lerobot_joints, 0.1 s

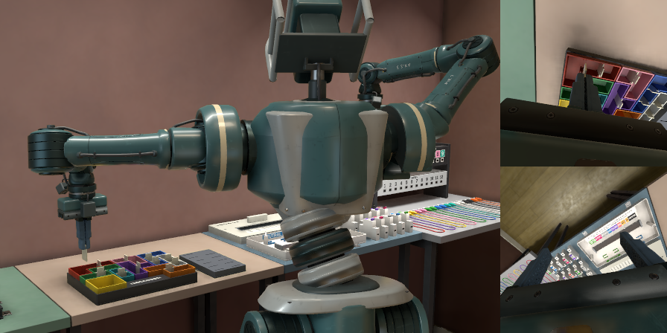R joints -19 132 30 112 -52 80 -143, 385 -288 317, 0 0 -100, 0 100 0, 110. L joints 73 93 -85 106 88 -78 -144, 344 495 100, 0 0 -100, 39 -92 0, 1. Torso joints 312. Base. Camera -1175 444 516, 96 -24 -15, -24 -97 0
{"right_j1.pos": -19.2, "right_j2.pos": 132.0, "right_j3.pos": 29.9, "right_j4.pos": 112.0, "right_j5.pos": -51.6, "right_j6.pos": 79.9, "right_j7.pos": -143.3, "right_grip.pos": 100, "left_j1.pos": 72.9, "left_j2.pos": 93.3, "left_j3.pos": -84.8, "left_j4.pos": 105.6, "left_j5.pos": 87.8, "left_j6.pos": -78.1, "left_j7.pos": -144.3, "left_grip.pos": 1, "t1.pos": 311.9, "forward.pos": 0.0, "left.pos": 0.0, "turn_left.pos": 0.0}

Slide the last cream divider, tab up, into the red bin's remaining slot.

{"right_j1.pos": -19.2, "right_j2.pos": 132.0, "right_j3.pos": 29.9, "right_j4.pos": 112.0, "right_j5.pos": -51.6, "right_j6.pos": 79.9, "right_j7.pos": -143.4, "right_grip.pos": 100, "left_j1.pos": 71.9, "left_j2.pos": 93.0, "left_j3.pos": -85.6, "left_j4.pos": 105.3, "left_j5.pos": 87.3, "left_j6.pos": -76.3, "left_j7.pos": -144.5, "left_grip.pos": 0, "t1.pos": 311.9, "forward.pos": 0.0, "left.pos": 0.0, "turn_left.pos": 0.0}
